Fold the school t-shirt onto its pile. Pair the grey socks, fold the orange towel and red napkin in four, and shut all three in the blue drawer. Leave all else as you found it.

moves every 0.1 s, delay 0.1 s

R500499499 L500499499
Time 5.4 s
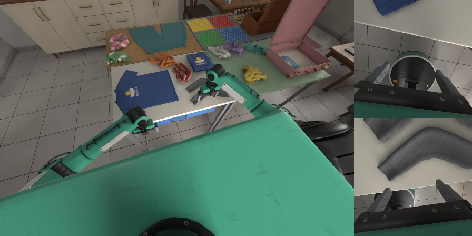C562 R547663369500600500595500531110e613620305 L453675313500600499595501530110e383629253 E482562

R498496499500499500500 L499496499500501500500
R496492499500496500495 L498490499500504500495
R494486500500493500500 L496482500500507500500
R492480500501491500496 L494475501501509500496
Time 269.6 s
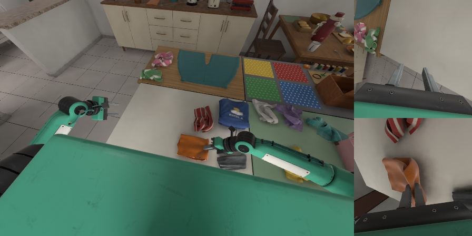C558 R539665299441580512578560484009e647603241 L413639348531579553492557418046e360616236 E512558

R509511497
R506508497500500502500
R505505498
R503502499
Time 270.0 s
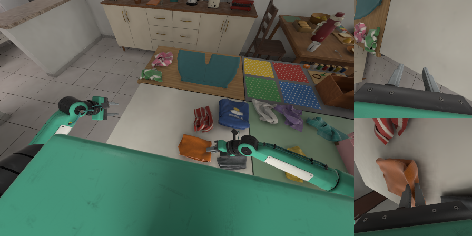C558 R543670298438578513576563484009e649601237 L413639348531579553492557418046e360616236 E512558

hold
R500500499
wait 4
R499500499
hold
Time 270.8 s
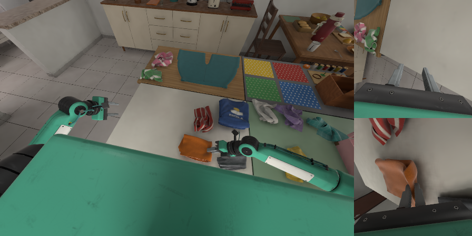C558 R544671298438578513576563484009e649602237 L413639348531579553492557418046e360616236 E512558

hold
hold
R500499499500500501511
hold
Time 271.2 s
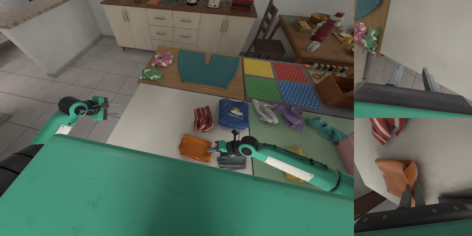C558 R543671298438577513576563484020e649602237 L413639348531579553492557418046e360616236 E512558

hold
hold
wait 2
R503495499500500499500 L504499501500501500500
R507491498500500499505 L508498504500503501500
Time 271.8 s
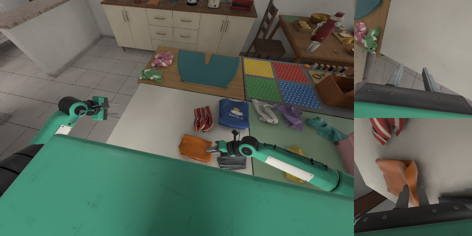C558 R544671298438577512576563484020e649601237 L413639349531579553492557418046e360616236 E512558

R512486497500501499500 L513497507500505503500
R514482496500501499503 L519496509500506505500
R511479497500500497500 L526496511499509506500
R505479499501500496500 L532496512499511507497
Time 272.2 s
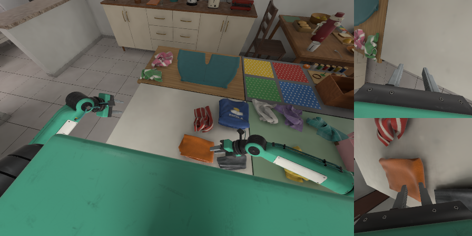C558 R549663297441579513578561484028e652595234 L422638353531582549480556419046e358614249 E512558

R501479501501501495500 L534497512499512508500
R499480502500501494504 L534497511499512508500
R498481503501501494500 L534496510499512508500
R497483505501501493500e499499515 L535496509498512508500
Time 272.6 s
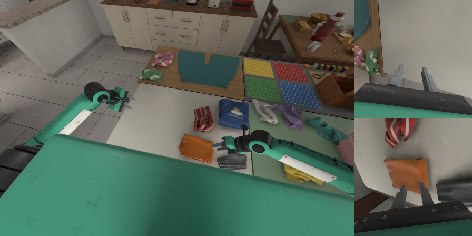C558 R549654298448584515582554483032e653593236 L437637359528587542459550424043e360613270 E512558

R497485505501501493500 L536497508498513508500
R496486506501500492500 L536498508498513508497
R496488506501500492500 L536498507498513508500
R496490506501501493503 L536498507498514508500
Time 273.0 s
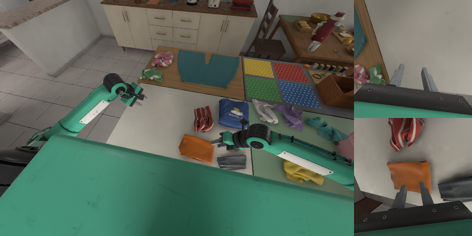C558 R547648301458589517588544483032e650594244 L453636362524591533438541432040e372618289 E512558

R495494506501501493500 L535498507498514508500
R495496507501501493500 L535498507498514507500
R495498507501501493500 L535500506498514506500
R495499507501501493500 L534501506499514506500
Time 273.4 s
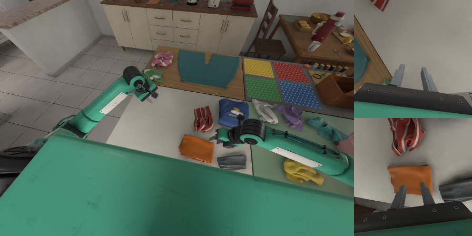C559 R545647304468593518592535482035e646598253 L468636366519595525421530447040e386619304 E512558

R494500507501501494500 L533501506499514506500
R493500507501501494503 L533502506498514506497
R492500508501501494500 L533504505498515506500
R492501509501500494500 L533505505498515506500
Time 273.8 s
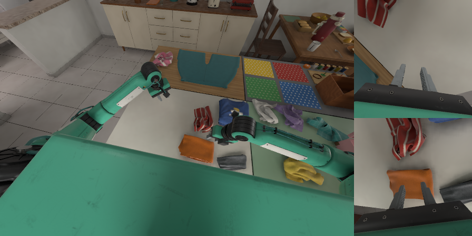C559 R542647308477595520595526481038e640601261 L483638369515597519409521465037e400618315 E512558

R492501509501500494500 L532506505498515505500
R491501509501501494500 L533506505498515505500
R490501509502501494500 L532507504498515505500
R490502510502501494500 L532508504498515504500
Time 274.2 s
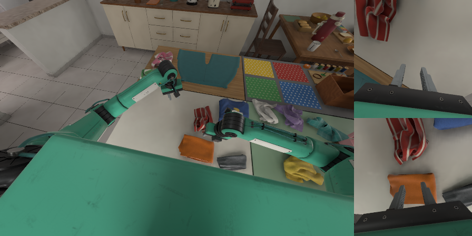C559 R539648312486597522597518481038e633604270 L498641371510599512402512487037e414616323 E512558

R490503510501501494500 L531509504498515504500
R489504510501501494503 L531510504498515504497
R489505511501500495500 L531511503498515503500
R488505511501500495500 L530511503498515503500
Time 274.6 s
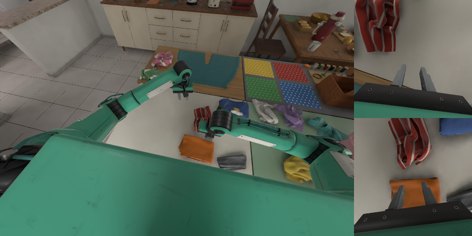C559 R534650317495597523598510480041e625607278 L512646374506600506401506510034e428613328 E512558

R488506511501501495500 L530512503498515503500e534495506
R488507511501501495500 L529511502498515503500
R489507510501501495500e483501516 L525511501498513503500
R491505509501500496500 L520508501499511502500
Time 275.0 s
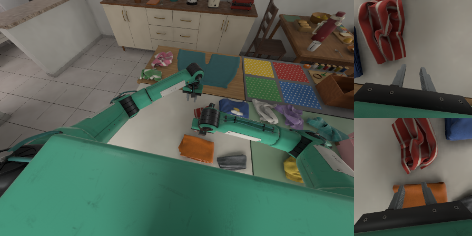C559 R529653322503597525598502479041e617608285 L524652375502600501405501531034e442610331 E512558

R493504507501500497500 L515506500499509501500
R494503504 L510503500500506500500
L505502499
R499500499
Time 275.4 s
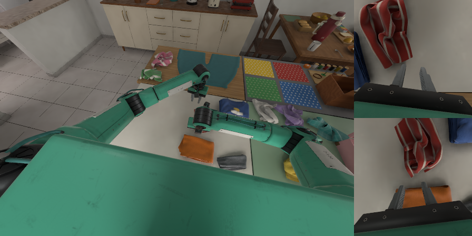C559 R527655325506597525598500479041e613609288 L529654375501600501409500541034e447608331 E512558

L500499499500500500500
hold
hold
L500501498500497500500
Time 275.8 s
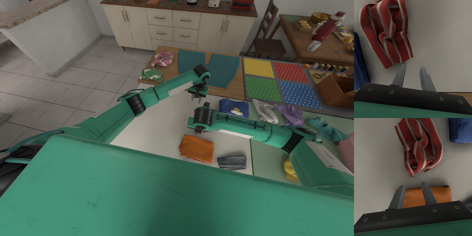C559 R527655325505597525598500479041e614609288 L529654376500600500409500541034e447608332 E512558

L502503497500495500500
L504505497500493500500
L504507496500490500497
L505511495500487500500
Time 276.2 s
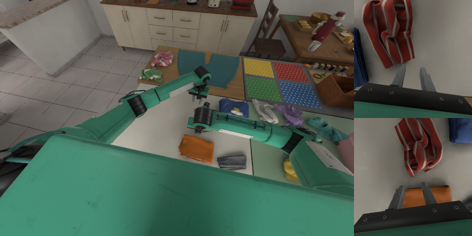C559 R527655325505597525598500479041e614609288 L531657374500600500405500530034e449610330 E512558

L507514495500486500500
L507516495500486500500
L505518496500487500500
L504519497500489500500
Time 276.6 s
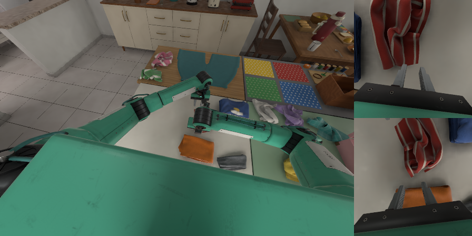C559 R527655325505597525598500479041e614609288 L534663373500600500401500512031e452613328 E512558

L502520498500491500500
L501517499500494500500
L500514499500496500500
L500510499
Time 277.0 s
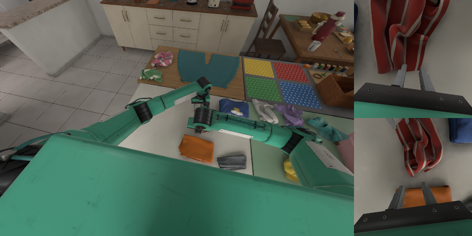C559 R527655325505597525598500479041e614609288 L535672373500600499400500500031e454615325 E512558

L499507499501499500500
hold
L500500499
L500499499
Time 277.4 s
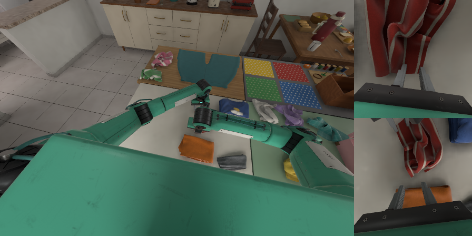C559 R527655325505597525598500479041e614609288 L535675373500600500400500498031e455617325 E512558

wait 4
L498499500
hold
hold
hold
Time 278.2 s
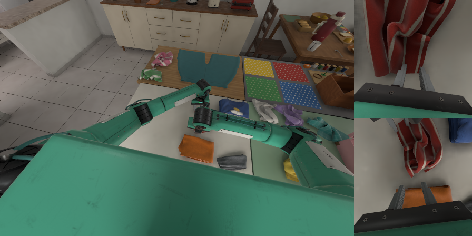C559 R527655325505597525598500479041e614609288 L535675373500600500400500498031e455617325 E512558

hold
L499501499
L499502499
L499502499
L500502499
L500502499
